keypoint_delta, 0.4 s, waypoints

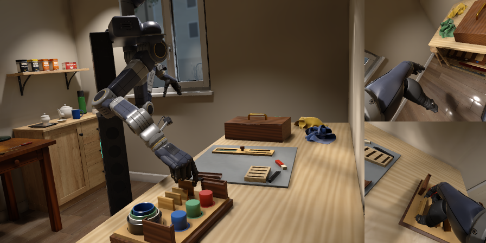R -21 358 910, 11 98 17, 83 1 -56, 33, tips 17 13 124, 16 78 125, 6 45 63, -10 43 56, -22 42 51. L -77 167 1907, 0 100 0, -84 0 -54, 96, tips 15 12 123, 21 -106 124, 4 -106 125, -13 -107 122, -28 -104 102. Base. Camera 432, -2 18 98, 100 9 0

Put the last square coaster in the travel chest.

R500510500513499493488499509t502524496i502476495m500500500r501499501l501499501 L500500500500500501500500500 B500500500
